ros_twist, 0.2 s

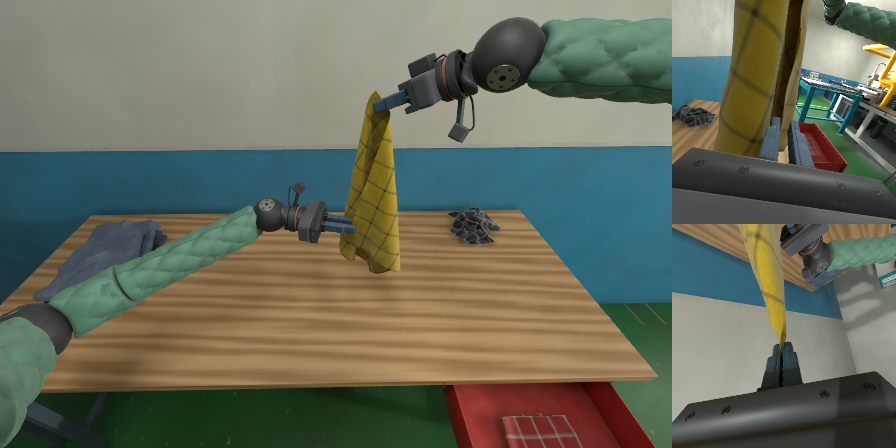R 700 -87 1426, 53 71 -47, -80 60 0, 2. L 677 -39 1147, -17 -99 -4, -99 17 0, 12. Base. Head 0 40. Camera 149 -1 1604, 76 0 -65, 0 -100 0

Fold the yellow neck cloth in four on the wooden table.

right_twist: {linear: {x: 0.000, y: 0.000, z: 0.000}, angular: {x: 0.00, y: 0.00, z: 0.00}}
right_gripper: {position: 0.000}
left_twist: {linear: {x: 0.003, y: 0.027, z: -0.086}, angular: {x: 0.00, y: 0.00, z: 0.00}}
left_gripper: {position: 0.012}
cmd_vel: {linear: {x: 0.000, y: 0.000}, angular: {z: 0.00}}
head: {pan: 0.00, tilt: 0.00}
